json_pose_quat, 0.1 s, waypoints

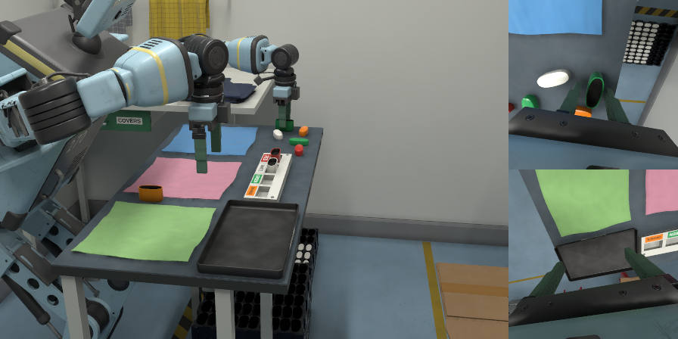R 505 -250 188, 0 0 -100, 0 100 0, 110. L 565 483 32, 0 0 -100, 14 99 0, 42. Base. Camera 811 -1400 642, -17 91 -38, 98 18 -2
{"right": {"position": [0.505, -0.250, 0.188], "rotation": [0.000, 0.000, 1.000, 0.000], "gripper": 0.110}, "left": {"position": [0.565, 0.483, 0.032], "rotation": [0.001, -0.070, -0.998, -0.001], "gripper": 0.042}, "base": [0.000, 0.000, 0.000]}

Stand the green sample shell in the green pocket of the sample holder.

{"left": {"position": [0.565, 0.484, 0.033], "rotation": [0.005, -0.071, -0.997, 0.002], "gripper": 0.040}}
